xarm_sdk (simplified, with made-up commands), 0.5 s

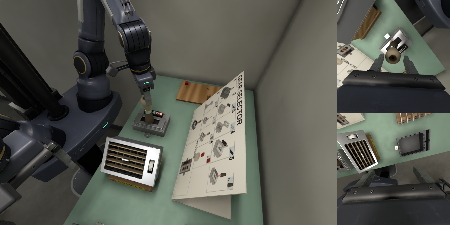R 380 -220 284, 0 0 -100, 0 -100 0, 110. L 352 161 191, 1 0 -100, -76 65 -1, 56. Base. Camera 632 -181 592, -31 58 -75, 89 45 -2
right.set_servo_cartesian([380.3, -219.6, 283.7, 180.0, 0.1, 0.0])
right.set_gripper_position(850)
left.set_servo_cartesian([352.3, 161.0, 190.9, -179.5, 0.3, -130.3])
left.set_gripper_position(432)
base.move(0.0, 0.0, 0.0)

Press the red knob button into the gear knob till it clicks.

right.set_servo_cartesian([380.2, -219.5, 283.8, 180.0, 0.1, 0.0])
left.set_servo_cartesian([351.8, 160.9, 208.1, -179.6, 0.2, -130.4])
base.move(0.1, -0.1, 0.0)
